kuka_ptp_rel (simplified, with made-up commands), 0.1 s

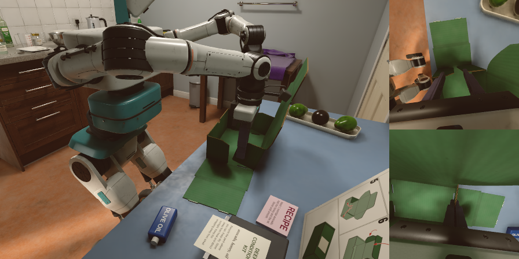R joints 107 20 -111 78 -70 80 -126, 523 -104 54, -2 0 -100, -1 -100 0, 2. L joints 111 30 -106 93 -74 83 -30, 487 129 99, 4 0 -100, 100 0 4, 57. Torso joints 258. Base. Camera 610 -674 438, -34 81 -48, 92 39 1

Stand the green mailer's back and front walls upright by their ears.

R: PTP_REL {A1 0.25, A2 0.11, A3 -0.14, A4 0.66, A5 -0.29, A6 -0.23, A7 0.50}
R: GRIP(0.2)
L: PTP_REL {A1 1.15, A2 1.11, A3 -0.17, A4 3.34, A5 -2.33, A6 -1.50, A7 2.48}
L: GRIP(64.5)
